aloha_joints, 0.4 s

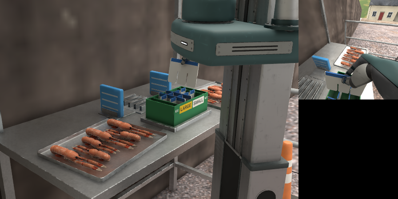R joints 105 43 138 -43 56, -17 -437 239, 41 -40 -82, -83 -54 -15, 0, tips 15 38 125, 16 52 126, 6 43 68. Torso joints 916. Base. Camera 383 856 522, -18 -93 -32, -98 19 0
[1.826, 0.749, 2.406, -0.748, 0.979, 0.00, 0.015, 0.038, 0.125, 0.016, 0.052, 0.126, 0.006, 0.043, 0.068, 0.916, 0.000, 0.000, 0.000]

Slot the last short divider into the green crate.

[1.827, 0.816, 2.381, -0.789, 0.976, 0.01, 0.016, 0.044, 0.123, 0.017, 0.046, 0.124, 0.006, 0.043, 0.068, 0.916, 0.000, 0.000, 0.000]
